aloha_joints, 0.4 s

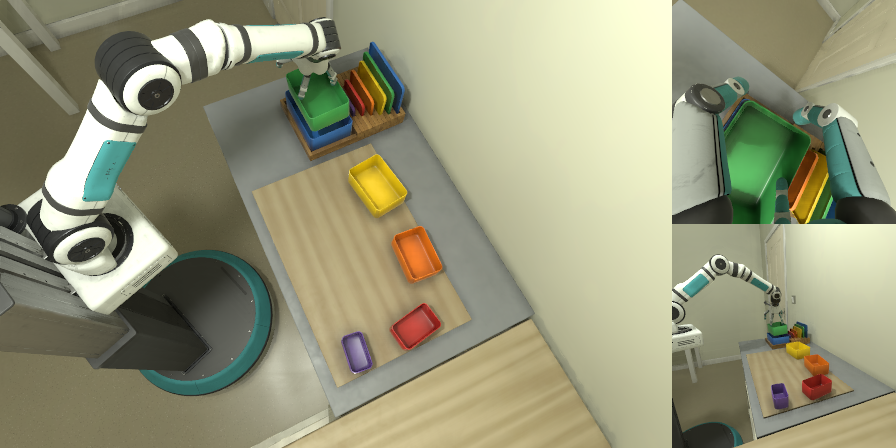R joints 5 42 77 39 55 10, 755 73 209, 22 50 -84, 82 -56 -11, 145, tips 0 -74 147, 30 -9 147, 44 61 147, -57 72 146, -88 -25 146. Torso joints 733. Base. Camera 227 -546 1104, 26 23 -94, 71 -71 2
[0.082, 0.739, 1.339, 0.673, 0.966, 0.177, 0.91, 0.000, -0.074, 0.147, 0.030, -0.009, 0.147, 0.044, 0.061, 0.147, -0.057, 0.072, 0.146, -0.088, -0.025, 0.146, 0.733, 0.000, 0.000, 0.000]

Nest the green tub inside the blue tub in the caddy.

[0.081, 0.743, 1.357, 0.681, 0.938, 0.156, 0.97, 0.000, -0.074, 0.147, 0.029, -0.009, 0.147, 0.044, 0.060, 0.147, -0.056, 0.089, 0.139, -0.096, -0.039, 0.139, 0.733, 0.000, 0.000, 0.000]
